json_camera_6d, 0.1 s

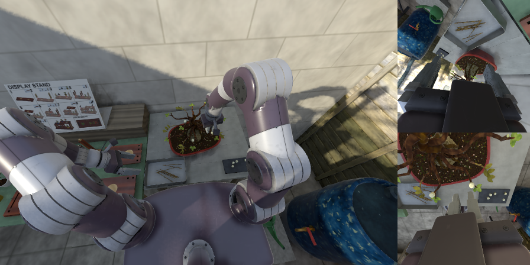R 58 -17 746, -3 47 88, 95 -26 17, 18. L -306 150 689, 62 28 74, -52 -56 65, 94. Base. Camera 882, 0 -55 -83
{"right": {"position": [0.058, -0.017, 0.746], "rotation": [-0.305, -0.846, 0.437, 0.952, -0.257, 0.168], "gripper": 0.018}, "left": {"position": [-0.306, 0.150, 0.689], "rotation": [-0.592, 0.780, 0.202, -0.519, -0.560, 0.646], "gripper": 0.094}, "base": [0.000, 0.000, 0.000]}

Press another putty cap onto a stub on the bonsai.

{"right": {"position": [0.102, 0.011, 0.764], "rotation": [-0.201, -0.868, 0.454, 0.979, -0.169, 0.110], "gripper": 0.018}, "left": {"position": [-0.306, 0.150, 0.689], "rotation": [-0.593, 0.780, 0.201, -0.519, -0.561, 0.645], "gripper": 0.094}, "base": [0.000, 0.000, 0.000]}
